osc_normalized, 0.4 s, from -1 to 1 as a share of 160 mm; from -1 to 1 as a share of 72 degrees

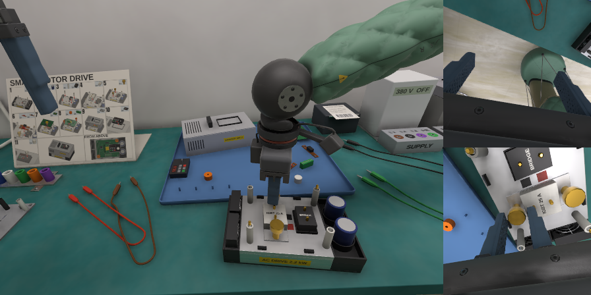R 585 95 936, 0 0 -100, -91 41 0, 29. L 532 445 1183, 0 0 -100, 0 -100 0, 110. Camera 278 228 1251, 84 -10 -53, -16 -98 -7

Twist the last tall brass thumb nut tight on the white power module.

[0.001, 0.001, -0.002, -0.002, 0.002, 0.654, 0.48, 0.000, 0.000, 0.000, 0.000, 0.000, 0.000, -1.00]
